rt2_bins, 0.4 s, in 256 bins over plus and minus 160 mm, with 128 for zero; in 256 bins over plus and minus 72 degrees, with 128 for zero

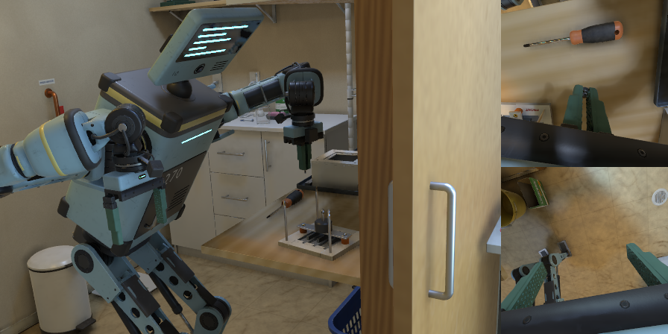R 295 -467 172, 0 0 -100, -19 -98 0, 110. L 435 152 137, -1 1 -100, 53 85 0, 7. Base. Camera 913 -1279 542, -40 88 -26, 92 40 -7

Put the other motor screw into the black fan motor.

0 128 128 128 128 128 128 0 141 82 122 128 128 198 255 128 128 128
